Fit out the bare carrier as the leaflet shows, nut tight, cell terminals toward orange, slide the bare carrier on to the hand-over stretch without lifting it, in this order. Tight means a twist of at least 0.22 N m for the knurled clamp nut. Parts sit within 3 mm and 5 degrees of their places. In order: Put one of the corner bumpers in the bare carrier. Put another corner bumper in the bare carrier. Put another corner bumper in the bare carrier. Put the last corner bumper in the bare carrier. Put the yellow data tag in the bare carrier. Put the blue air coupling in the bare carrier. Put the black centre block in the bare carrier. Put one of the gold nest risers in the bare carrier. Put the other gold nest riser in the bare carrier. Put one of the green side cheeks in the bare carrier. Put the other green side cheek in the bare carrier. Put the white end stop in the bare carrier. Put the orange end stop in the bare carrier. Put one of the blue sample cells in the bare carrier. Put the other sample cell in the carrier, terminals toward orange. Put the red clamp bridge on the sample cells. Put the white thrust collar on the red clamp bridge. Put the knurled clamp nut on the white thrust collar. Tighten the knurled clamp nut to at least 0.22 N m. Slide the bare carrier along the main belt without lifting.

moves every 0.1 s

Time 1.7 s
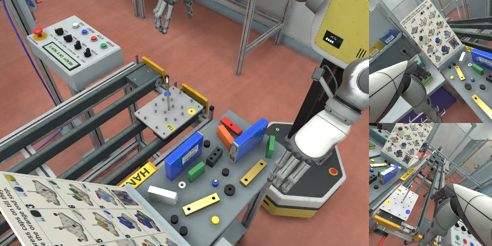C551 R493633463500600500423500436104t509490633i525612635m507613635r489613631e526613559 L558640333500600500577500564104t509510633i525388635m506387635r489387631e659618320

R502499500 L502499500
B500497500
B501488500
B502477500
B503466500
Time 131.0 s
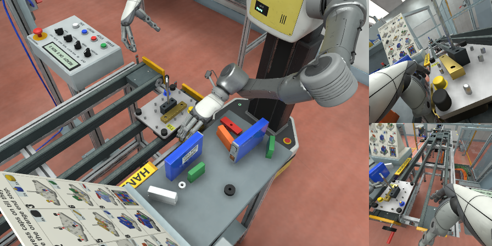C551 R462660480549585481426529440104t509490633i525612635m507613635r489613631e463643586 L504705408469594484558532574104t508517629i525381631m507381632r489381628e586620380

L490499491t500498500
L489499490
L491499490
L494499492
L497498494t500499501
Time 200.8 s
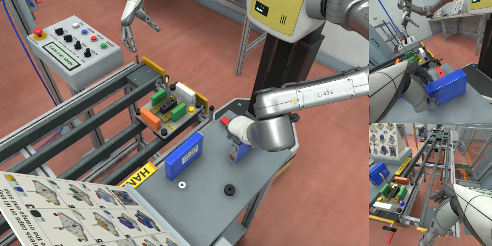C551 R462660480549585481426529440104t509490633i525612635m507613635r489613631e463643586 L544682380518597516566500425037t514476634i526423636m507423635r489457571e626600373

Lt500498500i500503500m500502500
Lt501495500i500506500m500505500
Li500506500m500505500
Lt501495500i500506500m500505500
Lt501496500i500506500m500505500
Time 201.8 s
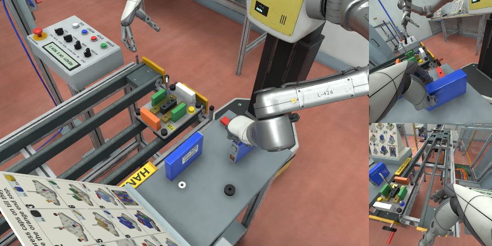C551 R462660480549585481426529440104t509490633i525612635m507613635r489613631e463643586 L544682380518597516566500425020t515469634i525432636m507432635r489457569e626600373

Lt506456478r500500497
Lt506456479i497524490m499521490r500500497
L501495501t505457479r500500497
L501491501t505457479r500500497
L501486501t506456478m496521489r500499497
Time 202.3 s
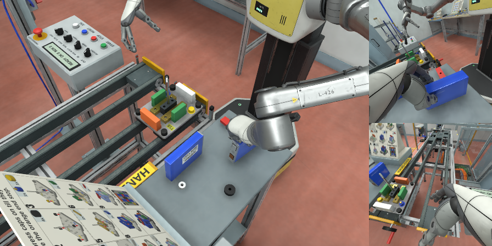C551 R462660480549585481426530440104t509490633i525612635m507613635r489613631e463643586 L544681380518597516566500425020t515469634i526433636m510432635r489457564e627600373

L501482501t506456478r500499497
L501479501t506456478
L500476501t506456478r500499498
L500483501501500500500t506456478
Lt506456478r500499498
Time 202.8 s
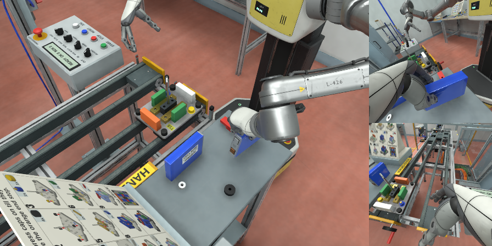C551 R462660480549585481426529440104t509490633i525612635m507613635r489613631e463643586 L544673380517597516566500425020t515469634i526433636m509432635r489455561e629597374

Lt506456478r500499499
Lt506456478
L500495501t506456478
L501488501t506456478
L501479501t506456478
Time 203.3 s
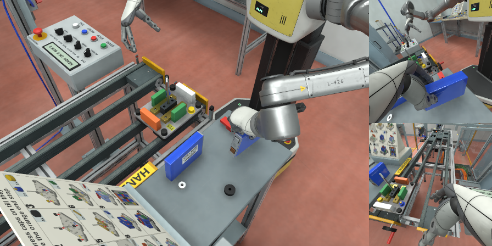C551 R462660480549585481426530440104t509490633i525612635m507613635r489613631e463643586 L545671380518597516566501425020t515469634i526433636m508432635r489454561e629596374

L500469502t506456478e498488503
L496461504t506456478e495484504
L485458510t506456478e486484504
L474459516501499499500t506455478e478486504
L465465521501499498500t507455478i496523491e469489504
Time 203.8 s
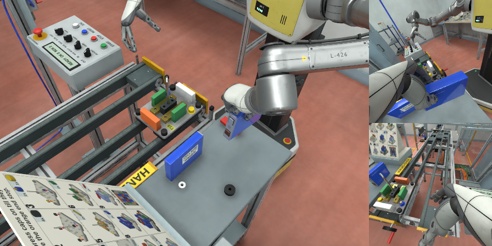C551 R462660480549585481426529440104t509490633i525612635m507613635r489613631e463643586 L537652384518597517567501426020t515469634i526433636m508432635r489454561e626589376

L461469524501499498500t507456478e464491505
L461473525501499499500t507456478e462491506
L461473525501498499500t507456478e462491508
L461472525t507455478i497523490e462496508
L462472525501499499500t507455478e462502508
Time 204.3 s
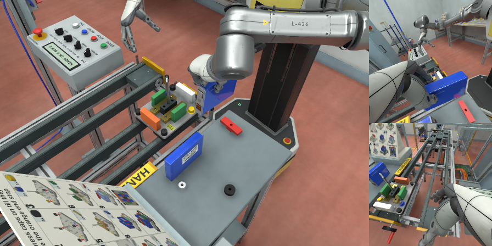C551 R462660480549585481426530440104t509490633i525612635m507613635r489613631e463643586 L515639398520596518569500427020t515469634i526433636m508432635r489454561e608584379

L461473524502499499500t507455478e460500511
L461473524t507455478e459501513
L461473525501498500500t507455478i495522491e459502514
L462473525501498499500t507455478e458500519
L462473524501498499500t507455477e457496524
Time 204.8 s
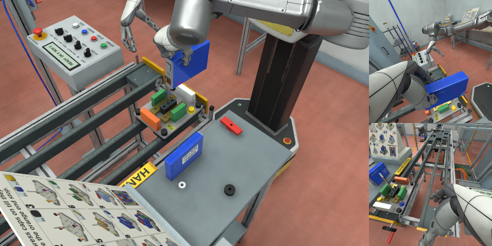C551 R462660480549585481426530440104t509490633i525612635m507613635r489613631e463643586 L493626411521596521570500429020t515469634i527433636m509432635r489454561e587583387

L462474524t507455477e456495528
L461480525501499500500t507455477e455498531
L463491524501499500500t507455477e456505530
L473515517501499499500t508455477m497520490e469515519
L487537509t508455477e484522505
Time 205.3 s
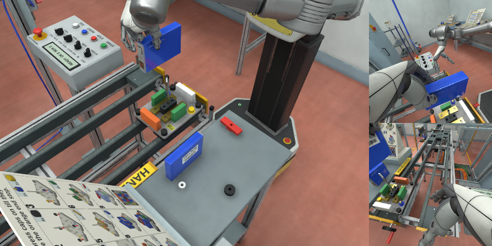C551 R462660480549585481426529440104t509490633i525612635m507613635r489613631e463642586 L474625423522595522572499430020t515469634i527433636m508432635r489454561e567583400

L497548501t508455477e494526496
L502549498t508455477e498526493
L503545499t508455477i495523490e499525494
L503541501t508455477e498523496
L503532501t508455477e497520498
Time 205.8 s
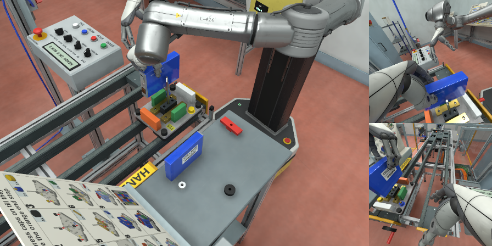C551 R462660480549585481426530440104t509490633i525612635m507613635r489613631e463642586 L474651423522595522572500430020t515469634i527433636m508432635r489454561e566595396

L503522500t508455477e498515500
L502514499t508455477e497512501
L503509500t508455477e496509502
Le496506503
L502498501
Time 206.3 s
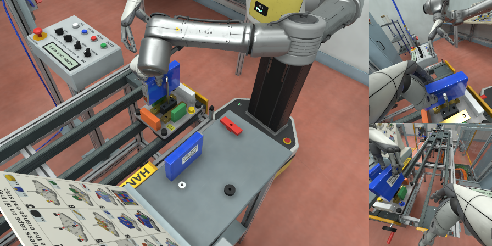C551 R462660480549585481426530440104t509490633i525612635m507613635r489613631e463643586 L474659423522595522572500430020t515469634i527433636m508432635r489454561e566600395

hold
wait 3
L503496500
L504496500
hold
L503496500501499500500
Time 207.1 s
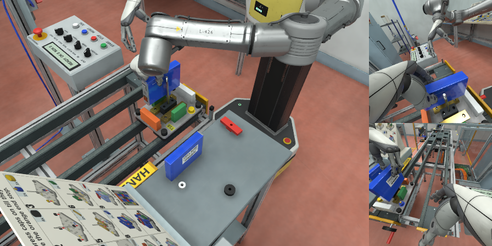C551 R462660480549585481426530440104t509490633i525612635m507613635r489613631e463643586 L474659423522595522572500430020t515469634i527433636m508432635r489454561e567600394

L502496500
hold
L502496500500499499500
L501496501500497497500
L501498501500497497500
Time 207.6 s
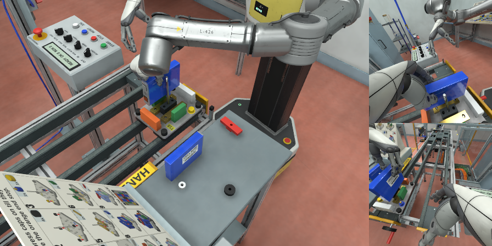C551 R462660480549585481426530440104t509490633i525612635m507613635r489613631e463643586 L474659423522595523574499432020t515469634i527433636m508432635r489454561e567600394

L502503501
L502504500e496503504
L502501500
hold
hold
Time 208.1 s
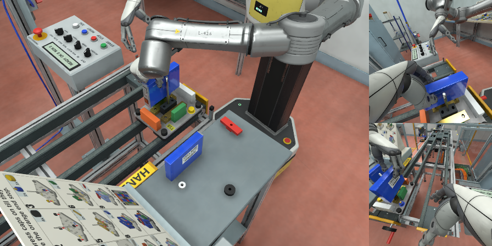C551 R462660480549585481426530440104t509490633i525612635m507613635r489613631e463643586 L474661423523595523574498433020t515469634i527433636m508432635r489454561e566600395

hold
hold
L503496500500501499500
L503498500
L502500501
L502502500
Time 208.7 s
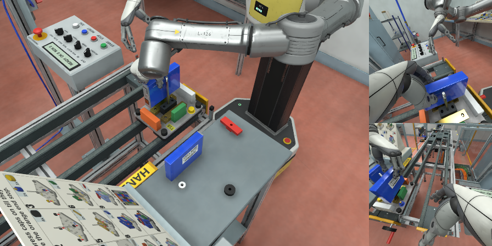C551 R462660480549585481426530440104t509490633i525612635m507613635r489613631e463643586 L474662423524595522574497433020t515469634i527433636m508432635r489454561e566600395

L502502500
L501502501
L501502502
L501502501t510455477i495524489m498520491
L502502501
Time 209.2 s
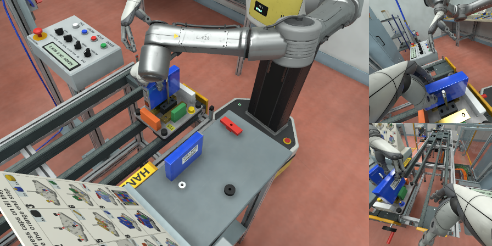C551 R462660480549585481426530440104t509490633i525612635m507613635r489613631e463643586 L474665423524595522574497433020t515469634i529434636m508432635r489454561e565602395

L502501500
L502501500
L502502500
L503502500
L503502500
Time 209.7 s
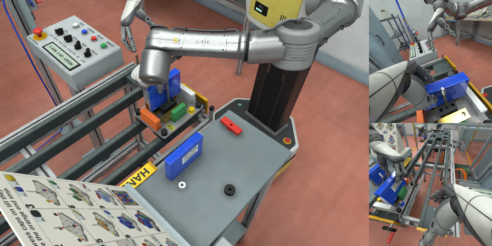C551 R462660480549585481426530440104t509490633i525612635m507613635r489613631e463643586 L474668423524595522574497433019t515470634i531435635m508433635r489454561e565604395

L502502500t511454477m498519491
L502502500t511454477
L502501500t511454476i491523489
L502502500t512454476i491524489
L502502500t512454476
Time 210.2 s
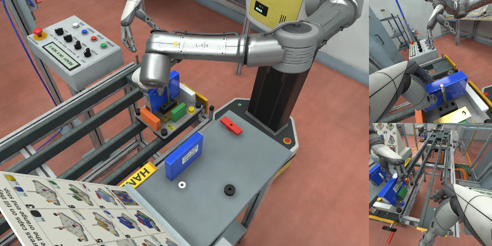C551 R462660480549585481426529440104t509490633i525612635m507613635r489613631e463643586 L474671423524595522574497433020t515469634i527433636m506433635r489454561e565606395

Lt512455476i495525489
L502501500t512454477
Lt512454477
Lt512454477
L502504501500500500500t510460482i495522491m499516493
L502502501t504482495i497509497m500507497
L503500500t500501500i500499500m501500500
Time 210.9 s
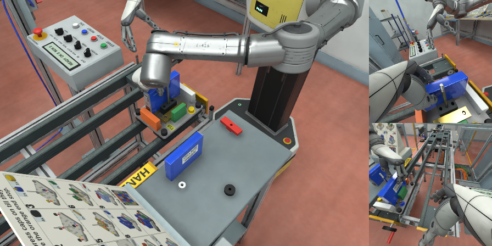C551 R462660480549585481426529440104t509490633i525612635m507613635r489613631e463643586 L474671423523595522574498433021t515470634i527433636m506432635r489454560e565606395

L502499500m500499500e497500503
Li500499500e498500503
Lt500499500i500499500m499499500
L503498500t500500499i500498500m500498500
L503494500501500501500t499504499i500494500m500493500r500501502
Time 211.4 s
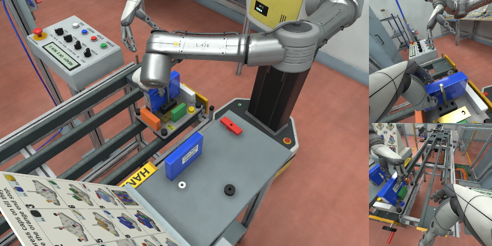C551 R462660480549585481426529440104t509490633i525612635m507613635r489613631e463643586 L474670423524595522574498433026t515472634i528430636m506430635r489454561e565606395

L502488500502500502500i499494500r500501505
L503479498501500502500t500502500r500503507
L505471496500500502500t500499501i499499500m501500500r500502507e503486500
L509468489498500503500i499500500r500501505
L514469479495501504500t500498500r500500503
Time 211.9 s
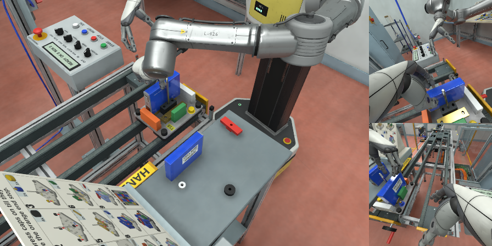C551 R462660480549585481426530440104t509490633i525612635m507613635r489613631e463643586 L476658420519596522574501433033t514474635i526425636m507425635r489457570e569599393

L519478471494501505500r500500502
L522489466493500506500e525491486
L522501467493500506500e524497486
L519508471494501505500e520502489
L515512479496501504500e513507491
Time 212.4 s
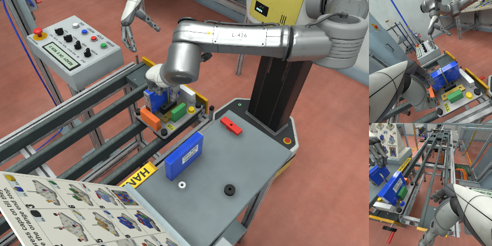C551 R462660480549585481426529440104t509490633i525612635m507613635r489613631e463643586 L486656402509599510573500432032t515473634i526425636m507425635r489457571e583595385

L510512485497500503500e508506494
L507511490498500502500
L506508494498500501500
L504504497
hold
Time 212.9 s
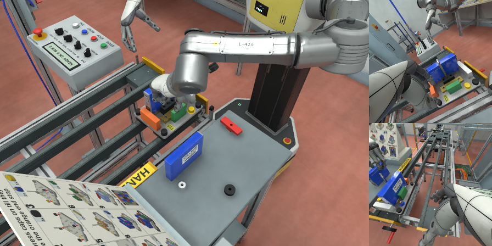C551 R462660480549585481426529440104t509490633i525612635m507613635r489613631e463643586 L488661398506600507573500432032t515473634i526425636m507425635r489457571e587597382

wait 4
L501499500
hold
hold
hold
Lt500503501i500496501m500499500r500500501
Lt498512502i500485502m500491501r500501510
Lt496525502i500474502m500477502r499495535
Lt495531498i499473499m499473501r497461556
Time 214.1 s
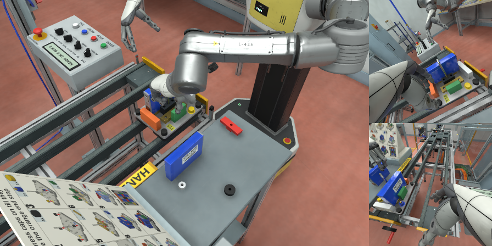C551 R462660480549585481426529440104t509490633i525612635m507613635r489613631e463643586 L488661398506600507573500432056t512485636i526410638m507416637r490458584e587597382

Lt496525497i499478497m499472499r495435548
Li499488497r498442524
Lr503469503
Lm500497499r504486498
Lt500497500i500501500m500500499r503498499
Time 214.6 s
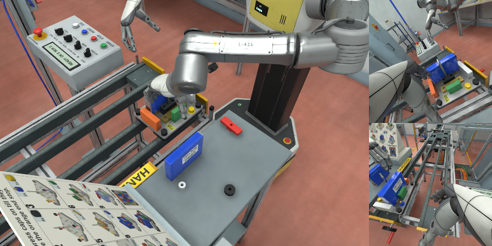C551 R462660480549585481426529440104t509490633i525612635m507613635r489613631e463643586 L488661398506600507573500432104t509510633i525388635m506388636r487392632e587597382

L504500496499500501500t501494501i500505501m500504500r501504499
L507501491498500502500t501491501i500508501m500507500r500510500
L511502484497500503500t502490500i500510500m500510500r500511500
L515503478496501505500t502489500i500510500m500511500r500511500
L519504472495501506500t502490500i500510499m500511500r500511500e519503492
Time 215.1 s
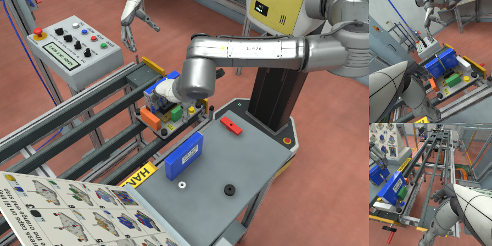C551 R462660480549585481426529440104t509490633i525612635m507613635r489613631e463643586 L491662391502600502573500431081t511497634i525400636m506398635r489403631e592597380

L521505469494500506500t502490500i500510500m500511500r500511500
L520505469493500506500t502490500i500510500m500511500r500511500
L518506472494501505500t502489500i500510500m500511500r500511500
L515507478495501504500t502489500i500511500m500511500r500505500
L511508484496500503500t501495500i500507500m500507500r500501500
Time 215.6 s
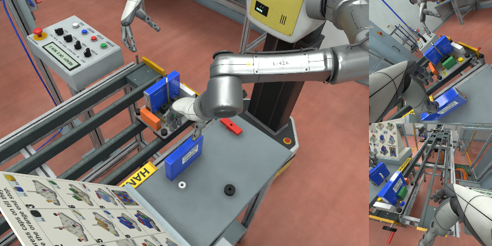C551 R462660480549585481426529440104t509490633i525612635m507613635r489613631e463643586 L500666375491599492572500431049t513481634i525416635m506416635r489419631e605599376

L506508492t500493499i500505499m500503499r500502500
L503507497t500502500i500501500m500501500r500501500
L501504500t500499500i500503500m500503500r500503500e495501501
Lt500498500i500502500m500501500r500502500
Lt502478496i499512498m500506499
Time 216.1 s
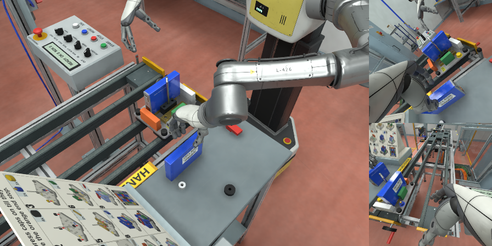C551 R462660480549585481426529440104t509490633i525612635m507613635r489613631e463643586 L501669373490599490572500431040t514478634i525422635m506421635r489421631e606600375

Lt500500501i500501500m500502500
Lt500497500i500502500m500502500
L501504501t498510502i501495501m500499501
L500510502500500501500
L500514502
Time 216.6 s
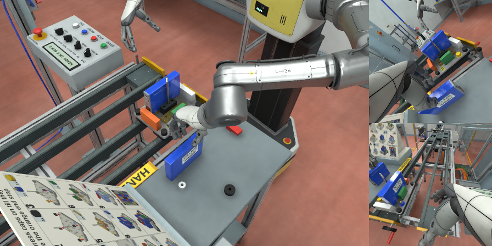C551 R462660480549585481426529440104t509490633i525612635m507613635r489613631e463643586 L501671373490599490572500431035t514474634i525424635m506423635r489422631e606601375

L501515501
L502514500
L502512500
L501510501
L501508501
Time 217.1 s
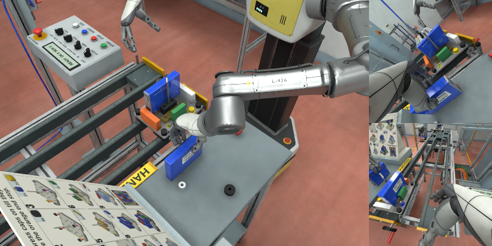C551 R462660480549585481426529440104t509490633i525612635m507613635r489613631e463643586 L501678373490599490572501431036t514476634i525423635m506423636r489422631e605606374

L501504501
hold
hold
Lt500498500i500501500m500501500r500501500
Lt501494500i500504500m500505500r500504500
Lt501494500m500505500r500505500
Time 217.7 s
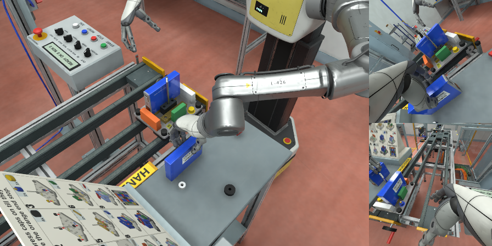C551 R462660480549585481426529440104t509490633i525612635m507613635r489613631e463643586 L501680373490599490572501431031t515472634i525426635m506426636r489424631e605606374

Lt501495500i500504500m500505500r500505500
Lt500500499i500504500m500505500r500505500
Lt500501500i500504500m500505500r500505500
Li500505500m500506500r500505500
Li500505500m500500499r500505500
